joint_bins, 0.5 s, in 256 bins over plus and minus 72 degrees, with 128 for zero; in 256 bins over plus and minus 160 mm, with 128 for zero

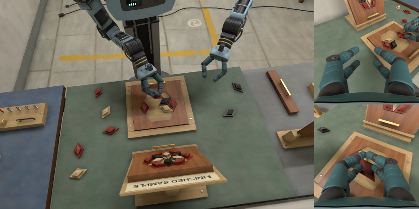R joints -19 -7 -29 128 -16 -61 89, 444 -27 924, 75 26 -60, 34 -94 1, 0, tips 19 -7 130, 19 6 130, -19 19 131, -19 -17 131. L joints 57 90 -84 130 66 -15 96, 455 212 971, 61 -55 -57, -67 -74 0, 32, tips 19 24 131, 19 -24 131, -19 -24 131, -19 24 132. Torso joints 735. Base. Camera 910 -106 1653, -48 8 -87, 23 97 -4

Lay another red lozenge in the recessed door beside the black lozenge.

127 134 121 118 123 140 139 0 128 128 128 128 128 128 128 128 128 128 128 128 128 128 128 128 128 128 128 72 128 128 128 128 128 128 128 128 128 128 128 128 129 128 128 128
